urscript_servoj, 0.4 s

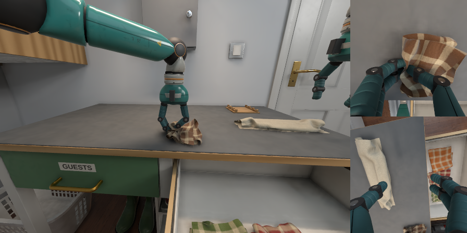R joints 103 84 -75 88 -80 89 35, 542 -381 313, 1 1 -100, -99 12 -1, 84, tips 0 -51 146, 12 50 146, -12 50 146. L joints 108 35 -82 70 -89 81 -35, 582 39 195, 1 1 -100, -6 -100 -1, 0, tips 0 4 141, 12 -10 146, -12 -8 145. Torso joints 407. Base. Head 4 17. Camera 192 7 359, 95 7 -29, 7 -100 0
servoj([1.8055, 1.4710, -1.3007, 1.5356, -1.3913, 1.5511, 0.6046]) # right
rq_move(86) # right
set_thumb([0.000, -0.051, 0.146]) # right
set_index([0.012, 0.050, 0.146]) # right
set_middle([-0.012, 0.050, 0.146]) # right
servoj([1.8814, 0.6038, -1.4330, 1.2199, -1.5543, 1.4188, -0.6107]) # left
rq_move(255) # left
set_thumb([0.000, 0.004, 0.141]) # left
set_index([0.012, -0.010, 0.146]) # left
set_middle([-0.012, -0.008, 0.145]) # left
set_torso([0.407])
set_base([0.000, 0.000, 0.0000])
set_head([0.0697, 0.2970])

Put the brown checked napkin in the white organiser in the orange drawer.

rq_move(87) # right
set_middle([-0.012, 0.049, 0.146]) # right
servoj([1.9075, 0.6076, -1.4198, 1.2271, -1.5374, 1.4458, -0.6035]) # left
set_thumb([0.000, -0.011, 0.133]) # left
set_index([0.012, 0.008, 0.137]) # left
set_middle([-0.012, 0.007, 0.138]) # left
